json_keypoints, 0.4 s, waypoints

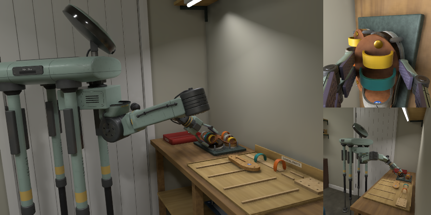R 623 325 878, 70 32 -64, -56 -30 -77, 69. Base. Camera 590 -1091 1259, -15 98 -15, 99 14 -6
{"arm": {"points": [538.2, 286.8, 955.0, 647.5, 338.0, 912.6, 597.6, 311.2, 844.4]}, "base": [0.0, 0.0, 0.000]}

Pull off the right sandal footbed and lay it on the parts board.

{"arm": {"points": [535.7, 324.3, 990.8, 639.3, 346.3, 924.6, 594.0, 316.7, 880.6]}, "base": [0.0, 0.1, 0.000]}
